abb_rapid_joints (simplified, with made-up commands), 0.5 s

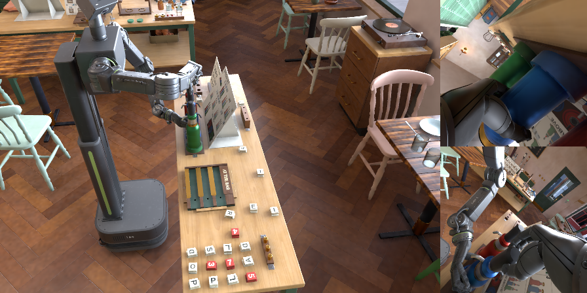R joints 96 33 -108 106 110 -40 -29, 440 4 309, -2 2 -100, -2 100 2, 25, tips 12 19 104, 20 57 106, 5 57 105, -9 36 47, -18 35 43. L joints 24 28 -89 87 -92 -47 40, 439 3 110, 100 2 0, -2 100 0, 68, tips 13 0 104, 17 -83 106, 3 -78 105, -11 -78 102, -23 -78 91. Torso joints 863. Base. Camera 412 -1575 1312, 9 74 -66, 99 -12 -1
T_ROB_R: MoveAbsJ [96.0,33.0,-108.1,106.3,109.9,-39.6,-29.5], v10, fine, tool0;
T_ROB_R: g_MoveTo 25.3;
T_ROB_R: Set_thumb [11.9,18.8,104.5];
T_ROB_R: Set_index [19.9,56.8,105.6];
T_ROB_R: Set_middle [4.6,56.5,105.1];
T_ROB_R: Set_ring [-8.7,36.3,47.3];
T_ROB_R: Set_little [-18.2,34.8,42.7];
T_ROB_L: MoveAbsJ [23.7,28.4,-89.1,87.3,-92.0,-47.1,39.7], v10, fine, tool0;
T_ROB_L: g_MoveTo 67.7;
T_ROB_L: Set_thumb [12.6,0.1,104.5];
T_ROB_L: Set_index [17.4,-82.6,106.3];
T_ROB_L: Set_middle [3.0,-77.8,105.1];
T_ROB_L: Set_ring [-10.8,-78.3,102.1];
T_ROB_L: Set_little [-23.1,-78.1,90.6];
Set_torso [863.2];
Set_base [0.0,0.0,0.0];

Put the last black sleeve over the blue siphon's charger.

T_ROB_R: MoveAbsJ [95.8,32.3,-110.2,105.9,109.8,-37.5,-30.0], v30, fine, tool0;
T_ROB_R: g_MoveTo 10.3;
T_ROB_R: Set_thumb [13.1,31.9,101.5];
T_ROB_R: Set_index [18.9,50.6,104.6];
T_ROB_R: Set_middle [4.6,50.1,102.9];
T_ROB_R: Set_ring [-9.0,35.7,47.0];
T_ROB_R: Set_little [-17.6,34.0,43.4];
T_ROB_L: MoveAbsJ [24.6,28.4,-90.4,87.0,-91.5,-48.0,40.2], v20, fine, tool0;
T_ROB_L: g_MoveTo 52.4;
T_ROB_L: Set_thumb [13.6,-24.5,103.9];
T_ROB_L: Set_index [17.3,-75.1,107.7];
T_ROB_L: Set_middle [3.2,-70.2,104.4];
T_ROB_L: Set_ring [-10.6,-73.6,102.8];
T_ROB_L: Set_little [-23.4,-77.2,90.9];
Set_base [0.0,0.1,0.0];
